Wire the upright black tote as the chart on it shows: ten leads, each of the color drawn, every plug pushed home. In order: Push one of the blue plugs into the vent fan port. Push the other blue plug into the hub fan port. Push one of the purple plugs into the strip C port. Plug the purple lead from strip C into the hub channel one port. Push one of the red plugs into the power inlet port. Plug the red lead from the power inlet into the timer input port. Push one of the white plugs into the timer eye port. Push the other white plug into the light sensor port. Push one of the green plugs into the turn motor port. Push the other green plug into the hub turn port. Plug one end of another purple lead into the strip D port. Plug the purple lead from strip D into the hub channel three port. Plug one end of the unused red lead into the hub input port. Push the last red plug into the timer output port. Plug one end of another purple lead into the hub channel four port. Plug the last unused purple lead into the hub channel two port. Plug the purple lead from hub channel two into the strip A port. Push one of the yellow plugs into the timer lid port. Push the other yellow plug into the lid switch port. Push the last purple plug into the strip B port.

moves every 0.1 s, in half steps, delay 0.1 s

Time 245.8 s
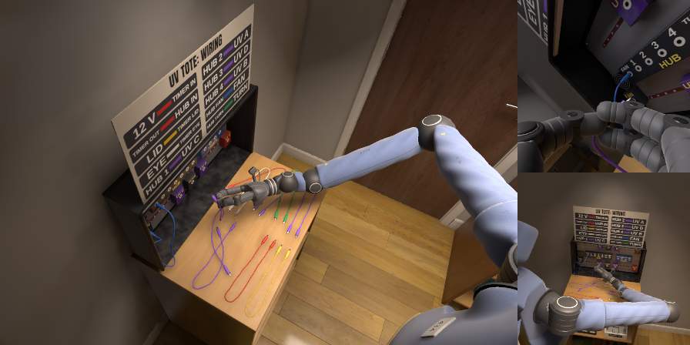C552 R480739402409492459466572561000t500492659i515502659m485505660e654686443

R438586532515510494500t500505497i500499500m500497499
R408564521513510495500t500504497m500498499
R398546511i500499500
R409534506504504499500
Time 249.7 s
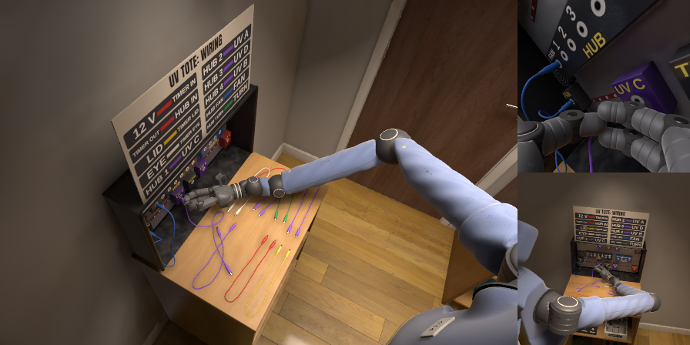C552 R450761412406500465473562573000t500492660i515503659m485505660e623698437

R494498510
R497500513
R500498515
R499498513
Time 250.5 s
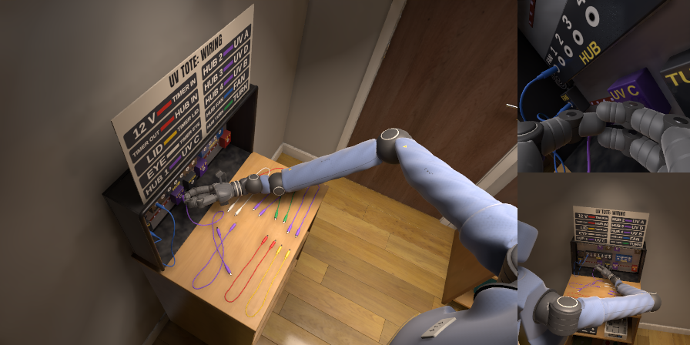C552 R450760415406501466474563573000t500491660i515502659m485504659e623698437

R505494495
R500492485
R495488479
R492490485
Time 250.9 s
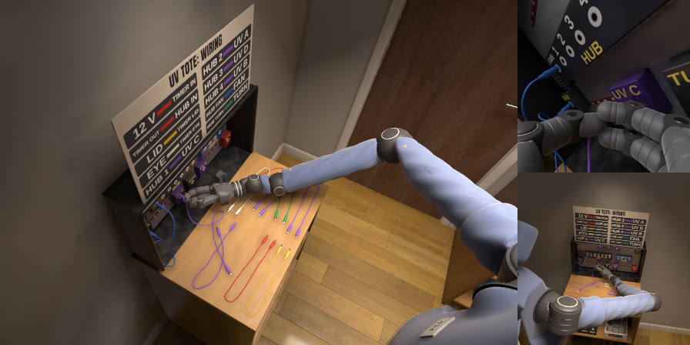C552 R450760414406500466473563573000t500491660i515503659m485505659e624698437

R493494498
R496498507
R500500515
R500500516
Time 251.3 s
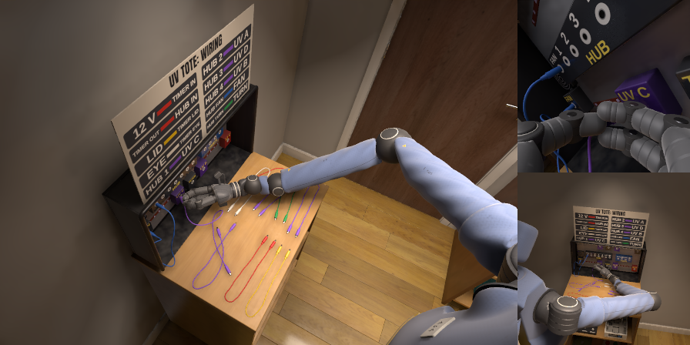C552 R449759413406500465473563573000t500491660i515502659m485505659e623698437

R499500513
hold
hold
hold
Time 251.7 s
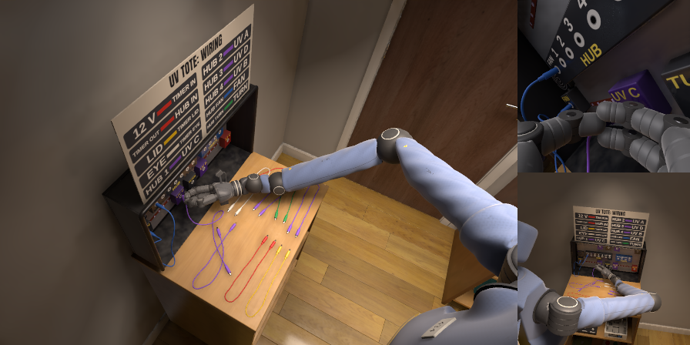C552 R450760415406500466474563573000t500491660i515502659m485504659e623698437

R500496498
R505496495
R500498485
R494500477
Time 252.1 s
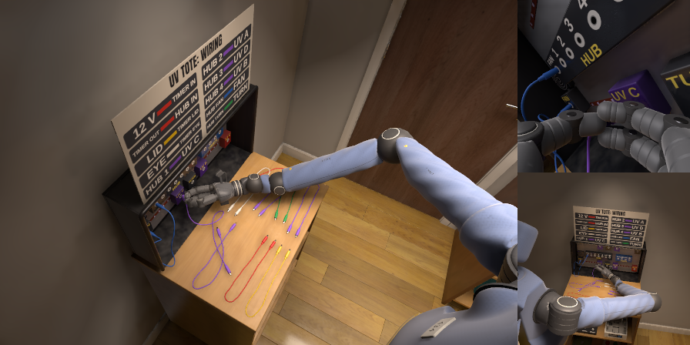C552 R450760415406500466474563573000t500491660i515503659m485505659e624698437

R491500482
R493498496
R496498507
R498500515
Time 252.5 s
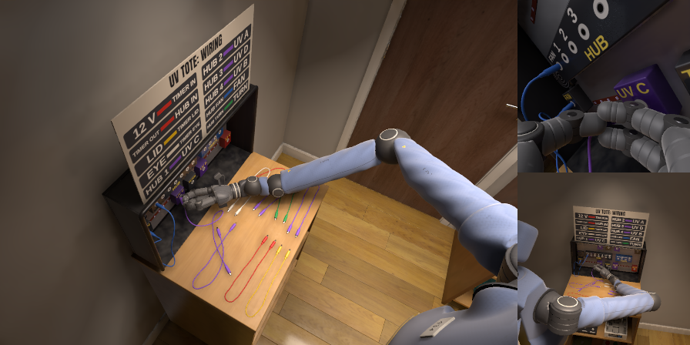C552 R449760412406500465473563573000t500491660i515502659m485505659e623698437

R500500516
R500500508
R500500506
hold
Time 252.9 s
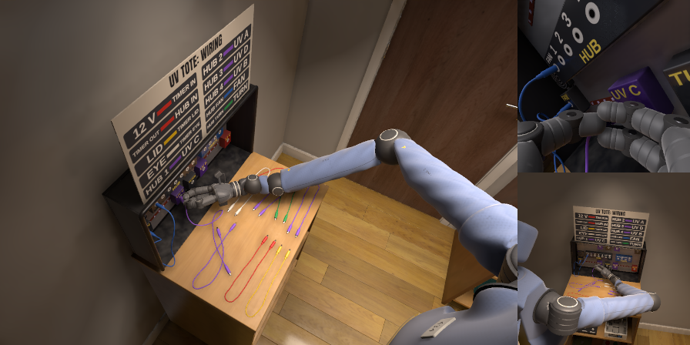C552 R449761414406500465473563573000t500491660i515503659m485504659e622699437

hold
R506500509493508498500
R513500511487514497500
R514500515484516496500
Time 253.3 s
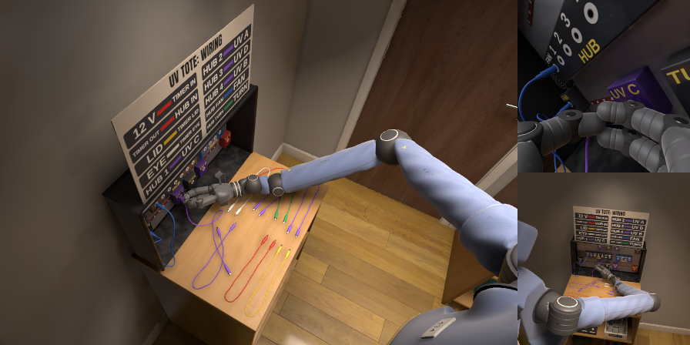C552 R450761414406500467475565572000t500490660i515502659m485504659e624699437

R508498515484516496500
R503498512483518496500
R503500512483518496500
R500498510483518496500t500508496i500498499m500498500
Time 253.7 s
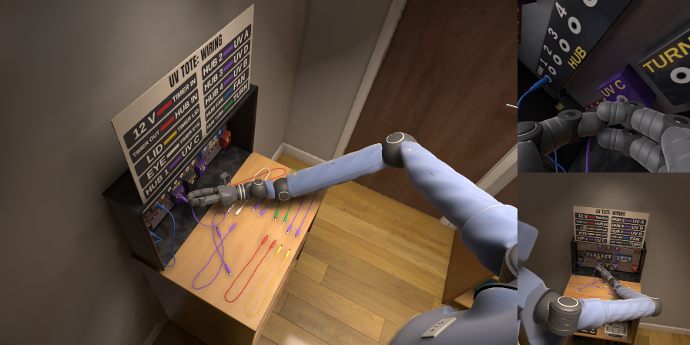C552 R452762417402500478485574566000t500490660i515502659m485504659e630703436

R500498508483518498500e509516494
R491498506489512499500t500508495i500497498m500497499
R484496508t500509495m500496499
R481494507t500509494
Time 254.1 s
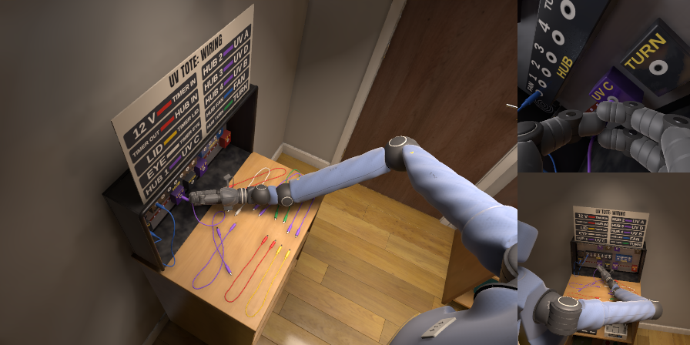C552 R453762419401501488494581558000t500490660i515502659m485505658e632705435

R483494504t500510494i500497498
Rm500495499
Rt500511494i500496498
hold
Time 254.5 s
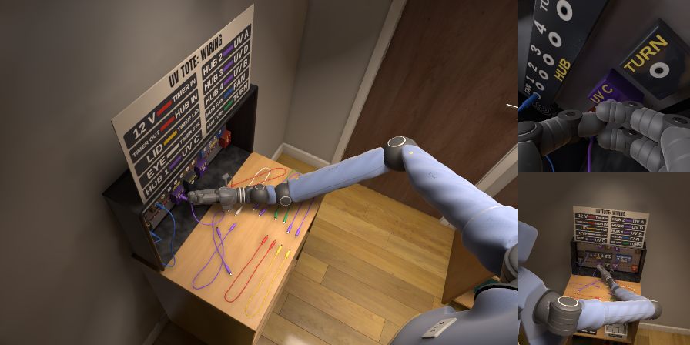C552 R452762419401501488494581558000t500490660i515501659m485504658e631705435

Rt500512493m500494499
hold
R491496504t500507495i500502499m500499500
R494496501t500496498i500512501m500509502
R496496501t500490499i500514501m500515503
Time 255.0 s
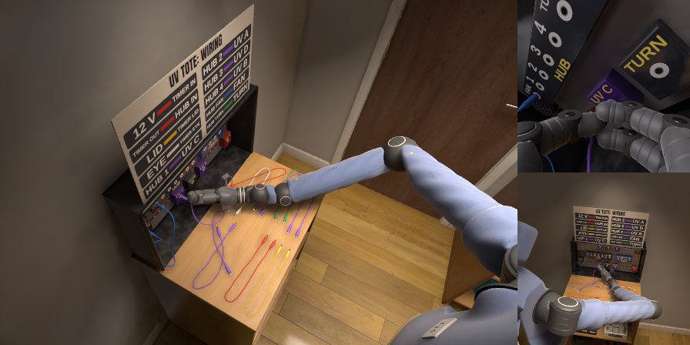C552 R452762419401501488494581558000t500490660i515502658m485504657e631705435

R500496498t500488500i500515502m500517504
R507494494t500490500i500511501m500514503
R518494489t500496500m500505501
R536494489i500503500m500501500
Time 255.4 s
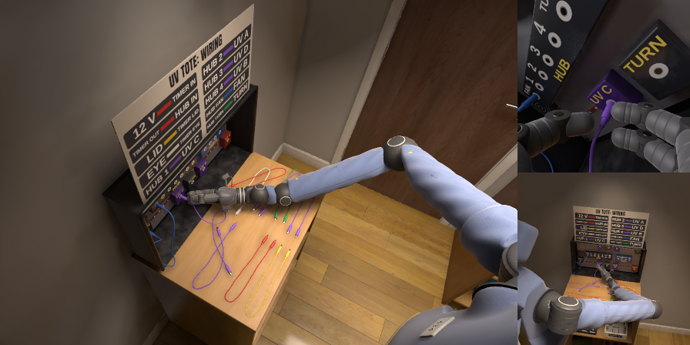C552 R452762419401501489494581558019t500478659i515518660m485521660e631705435

R551494491498498500500t500501500m500499500
R566496494486494495500
R575494494472488488500
R569490495456484480500
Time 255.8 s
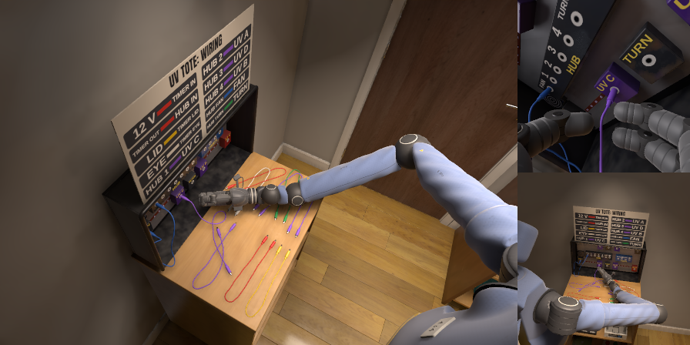C552 R464761418401503487495585552020t500478658i515520660m485520660e641703437

R556488494441480471500e549454517
R545486489436478465500e535450516
R539484484436480458500e526452514
R532480478437484454500e514448515
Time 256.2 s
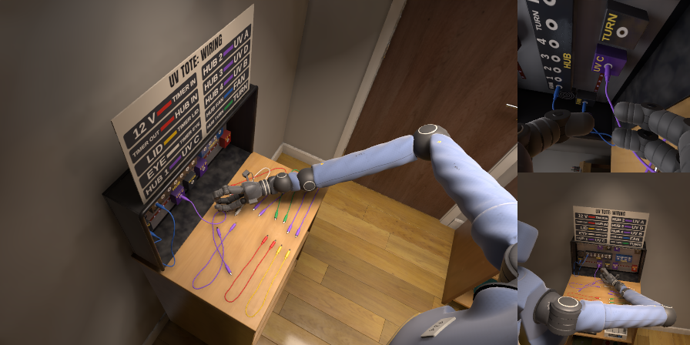C552 R476759416406514470510599512019t500478658i515520660m485520660e653694440

R527478475440488449500e501452514
R518476473443492446500e491450515
R512474472446494441500e479452514
R507474469448498439500e466456513
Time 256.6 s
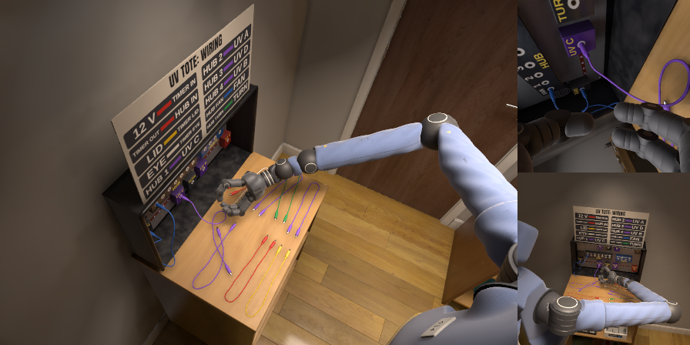C552 R482756411416530455545585472019t500478658i515520660m485520660e655684443

R505474470451504436500
R505474470456508433500
R503472470460512432500
R502474468464516431500
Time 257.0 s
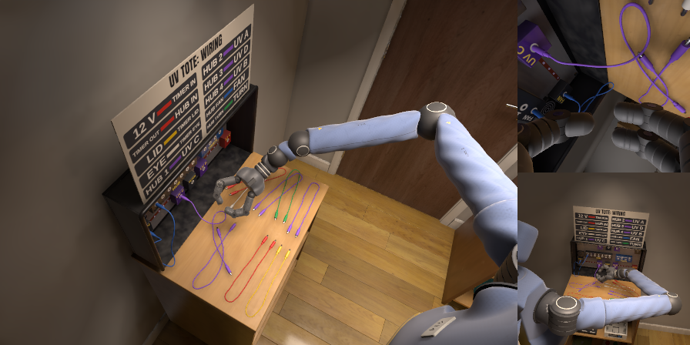C552 R483752405431547444573542446019t500478658i515520660m485520660e649676445

R502474468469520427500e432450507
R501474469473524426500e423444505
R501474469478528429500
R502474467483532430500
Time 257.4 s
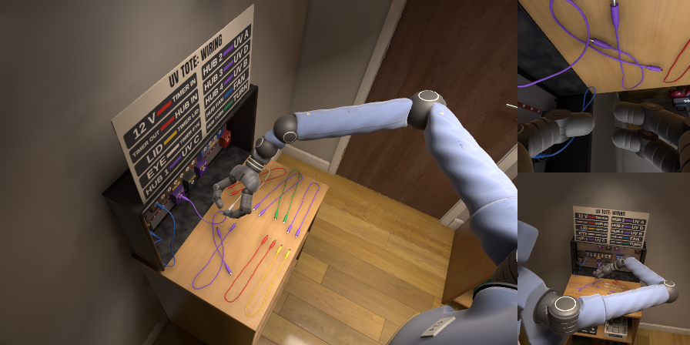C552 R484748399448562441572495431019t500478658i515520660m485520660e637666446

R502474467486536429500
R501476465491540430500
R501474465495542431500
R503474464500546434500
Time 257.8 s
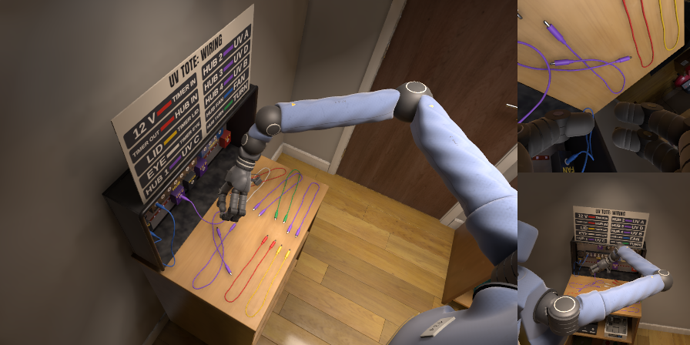C552 R486743392470578445533455417019t500478658i515520660m485520660e623658446

R503474462505548437500e411456481
R503474462508550440500e412454477
R502472460510554442500e411458473
R504472458513554445500e412434470
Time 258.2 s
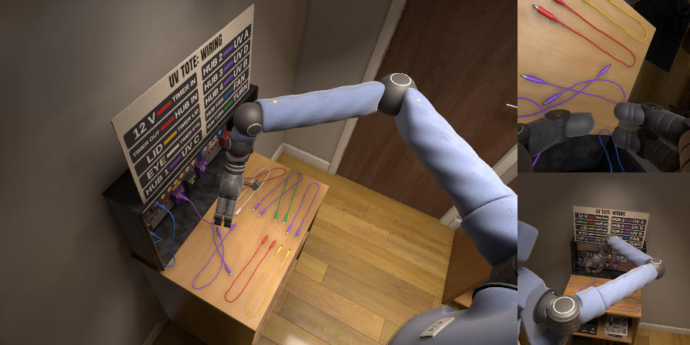C552 R487739385488588455480453414019t500478658i515520660m485520660e606650442

R503470456516554449500e410394461
R504470458517550454500e416374453
R506472459519544462500e425384449
R506474466516534471500e443404454
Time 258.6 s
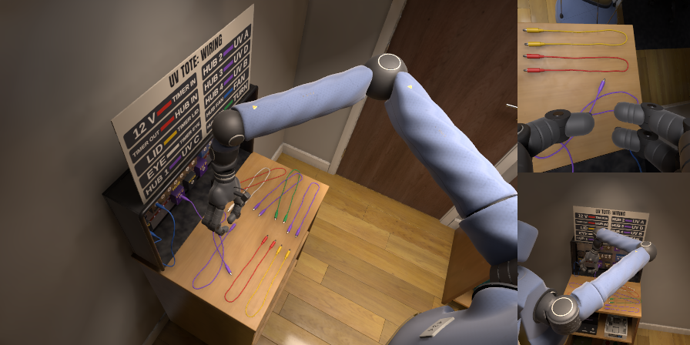C552 R489734377505594466435477427019t500478658i515520660m485520660e589630435

R506482474510524481500e460434465
R502490485506514490500e479466481
hold
hold
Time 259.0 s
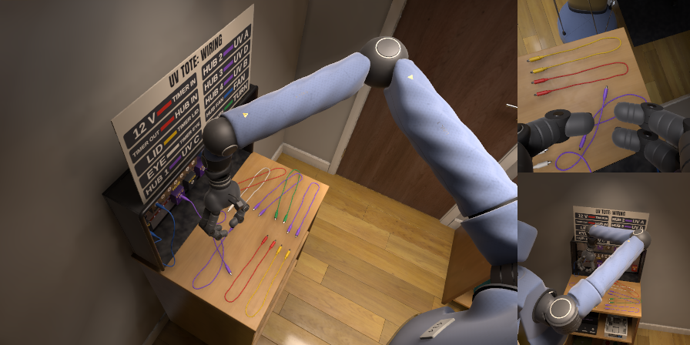C552 R490731373512595471423491437019t500478658i515520660m485520660e580615427

hold
hold
R501496496
R501496496
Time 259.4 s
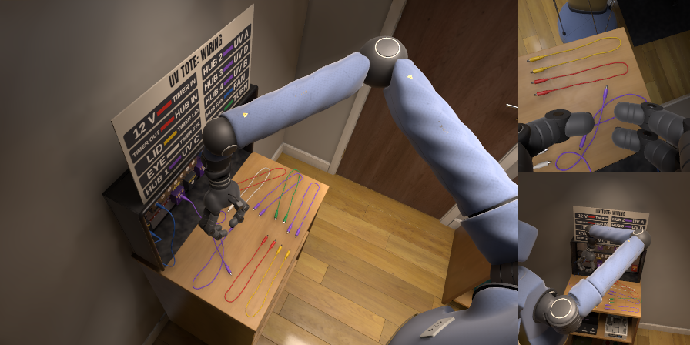C552 R490731373512595471423491437019t500478658i515520660m485520660e580615427

R501496496
hold
R501498496
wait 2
R500522494500498500500
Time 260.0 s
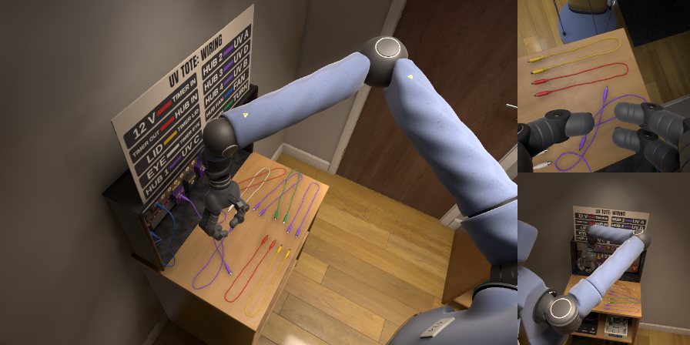C552 R490730373512595471423491437019t500478658i515520660m485520660e580614427

R501550487498496500500
R500580484496494501500
R499598480494492501500e481568505
R502616477492490502500e475576500
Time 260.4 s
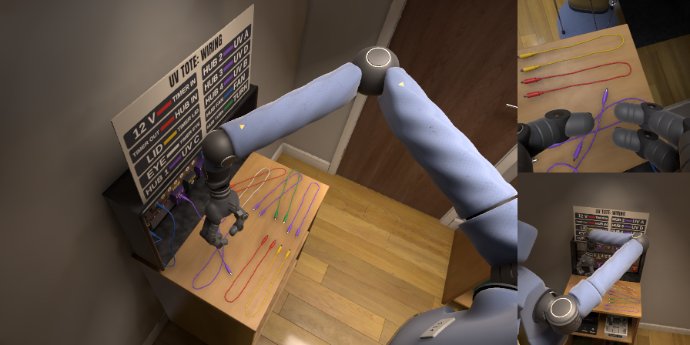C552 R490743370513594470425489435019t500478658i515520660m485520660e578621428

R504620476493490504500e480582501
R504614476495490503500e482584500
R503598479495492505500e484572496
R502576483
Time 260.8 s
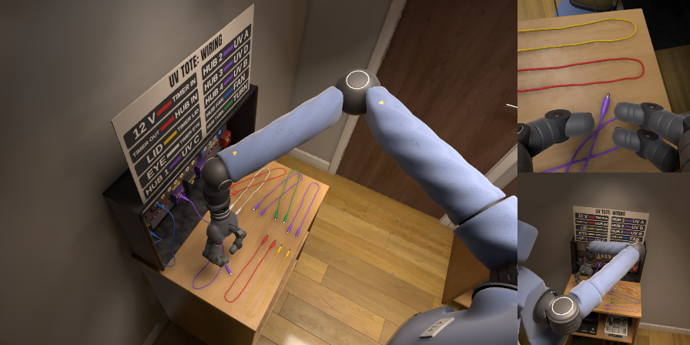C552 R491769366514593465430485430019t500478658i515520660m485520660e573638427

R501548489499498502500
R500524492
hold
R500498498
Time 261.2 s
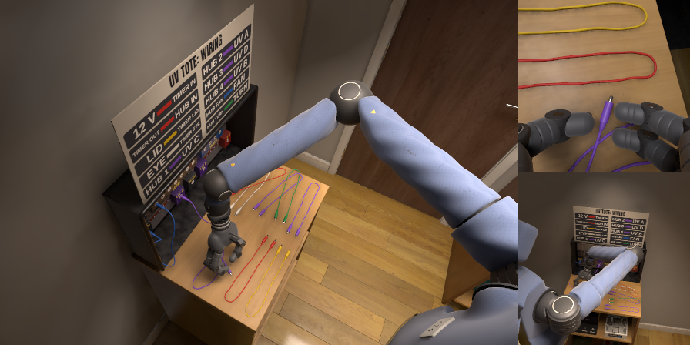C552 R491778364514592464432483429019t500478658i515520660m485520660e571646427

hold
hold
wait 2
R500498500
hold
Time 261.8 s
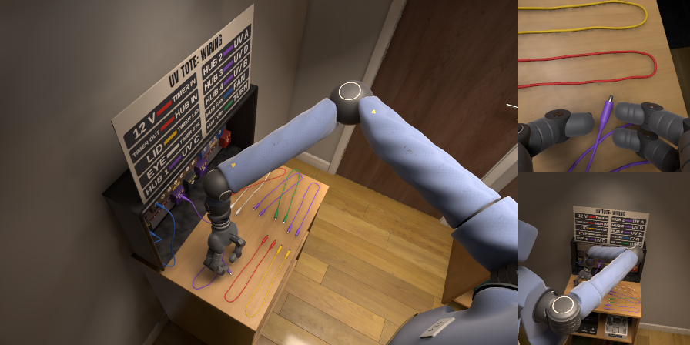C552 R491778364513592464432482429019t500478658i515520660m485520660e571646427

R500498498
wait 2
R499500496t500501500i500499500m500499500
R497504497500498500500t500504498i500496498m500496498
R497506495500496500500t500502499i500499499m500498499
R497508495t500505498i500496498m500496498
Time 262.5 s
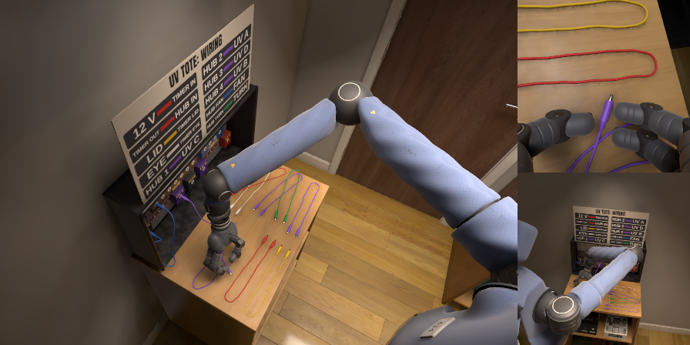C552 R490779364514592464432482429017t500479658i515519660m485519660e570647426

R499508496t500499501i500501501m500500501
R501508498t500502500i500498500m500498500
R501508498t500498501i500501501m500501501
R501508498t500499501
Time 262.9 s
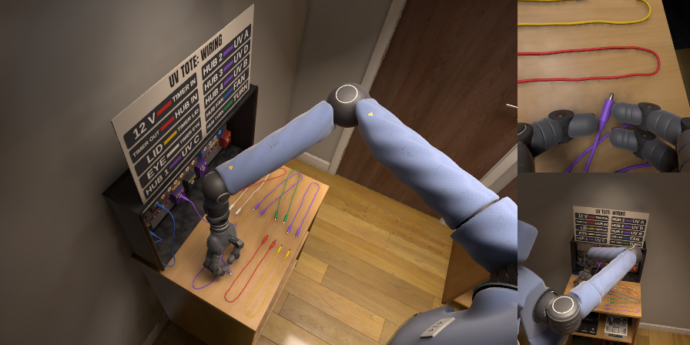C552 R490781364514592464433482428013t500482658i515517659m485517660e569648426

R499508496i500501501
R499508496
R500496498
Rm500502502
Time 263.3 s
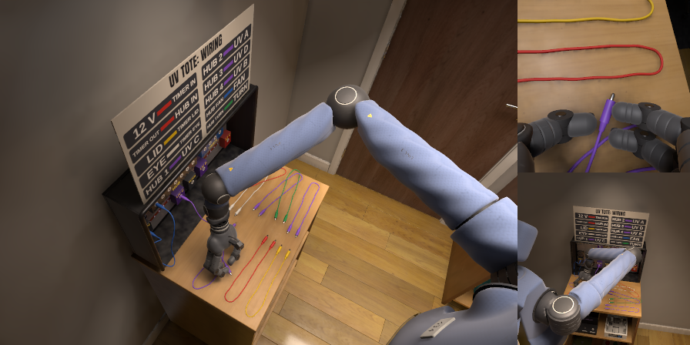C552 R490782364514592464433482428014t500481658i515518660m485516658e569649426

Rm500502502
Rm500501501
hold
hold
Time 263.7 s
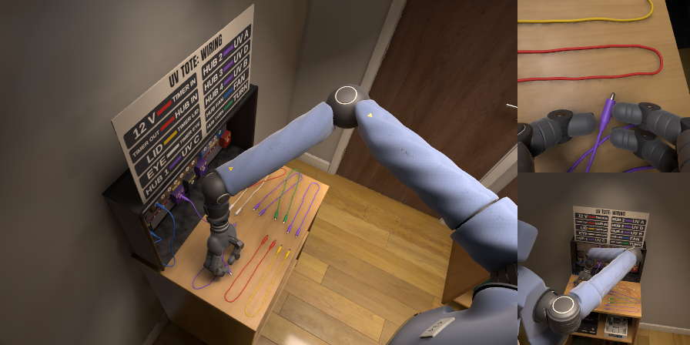C552 R490782364514592464433482428014t500481659i515518660m485517660e569649426

Rt500504500i500496500m500497501
Rt500505500i500495500m500496501
Rt500505500i500495500m500495500
R501500498t500504500i500495500m500495500
Rt500503500i500495500m500495500
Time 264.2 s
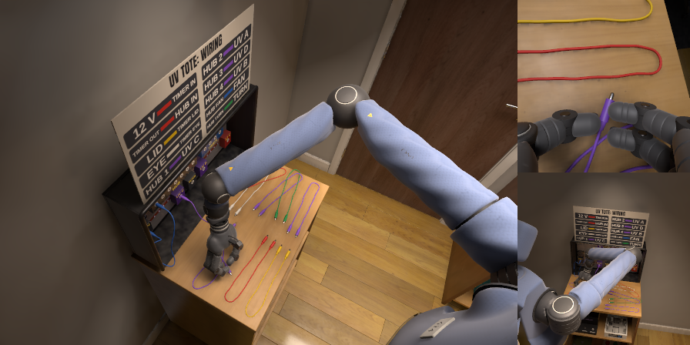C552 R490782364514592464433482428006t500486658i515513660m485514660e569649426

Rt500503500i500495500m500495500
Rt500504500i500495500m500501500
Rt500504500i500495500m500501500
Rt500504500i500495500
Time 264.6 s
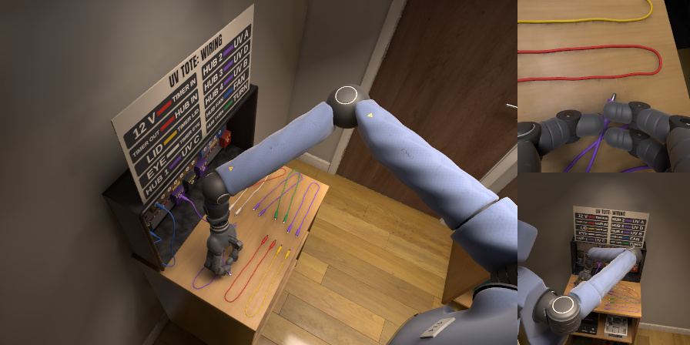C552 R490782364514592464433482428000t500490659i515507660m485512660e569649426

R501498498t500501499i500499499m500498500
Rt500505496i500496497m500494498
R500500498t500508494i500493496m500491497
Ri500494497
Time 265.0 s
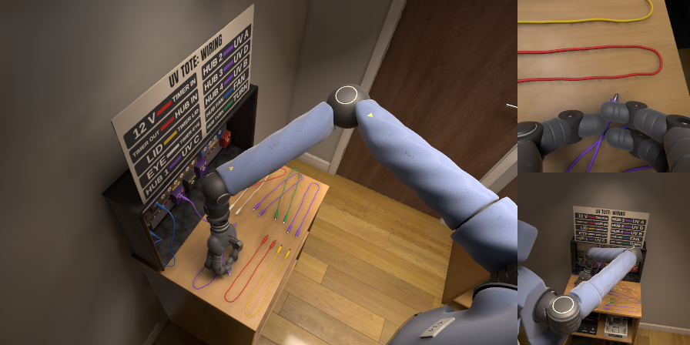C552 R490782364514592464433482428000t500491658i515504659m485513660e569649426

Rt500509494i500494497m500490496
hold
hold
R501492498i500495497
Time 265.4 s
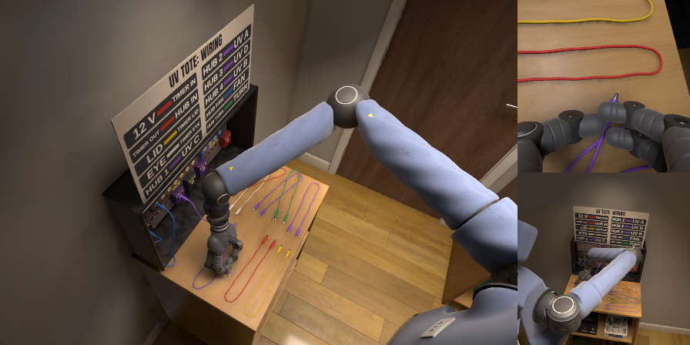C552 R490782364514592464433482428000t500491658i515502659m485513660e569649426

R501484496
R499472496
R499462496t500507496
R500454498t500505497i500497498m500496498
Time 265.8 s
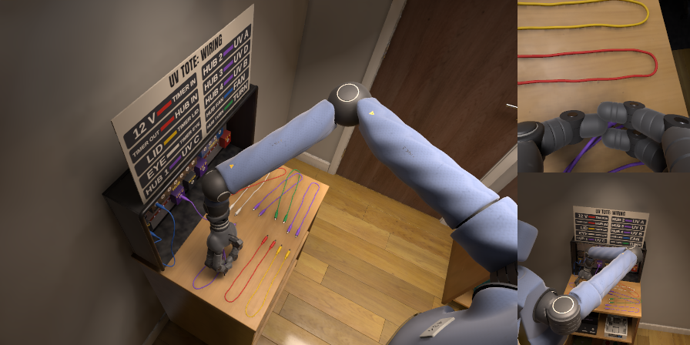C552 R490778364514592465433482428000t500493658i515503659m485509659e570647426

R500454498t500503499i500499500m500498500
R500470498t500502499i500499500m500499500
Ri500499500
hold
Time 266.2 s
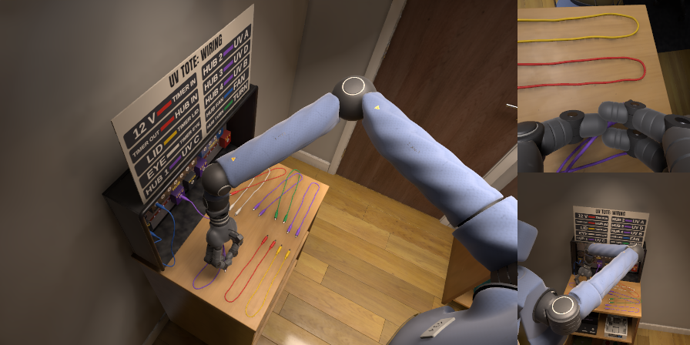C552 R490771364514592465433482428000t500492658i515504659m485509660e571643427

hold
hold
hold
R501474496500504502500
R501450498497512503500e531482517
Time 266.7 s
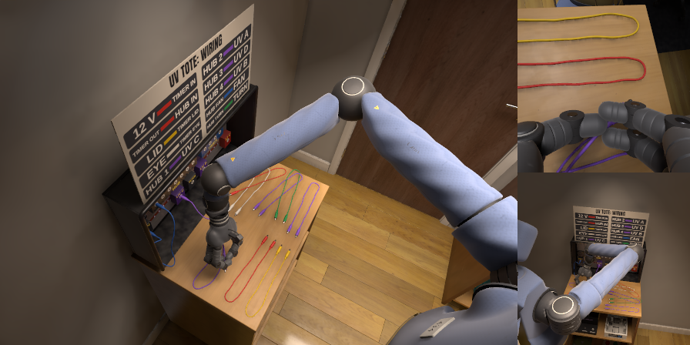C552 R490771364514592464433482428000t500492658i515504660m485509660e571643427

R500434502492530508500e571494538
R500430506484548512500e611518555
R492434518478562512500e631544562
R483442529472568511500e635560553
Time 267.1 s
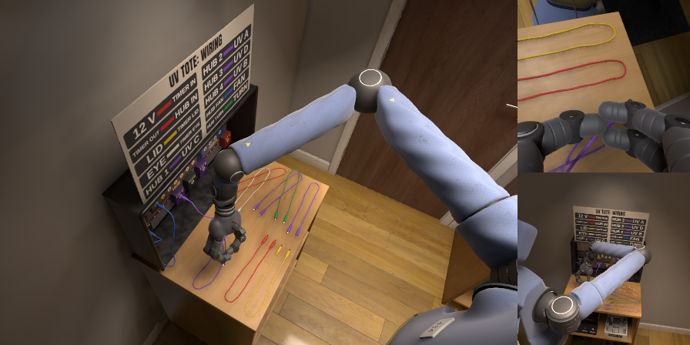C552 R490759364501591458421475445000t500492658i515504660m485509660e586641435

R476456535469570510500e630568542
R470464538467572508500e621576532
R470472538464572505500e617584522
R470472538462572503500e609582514
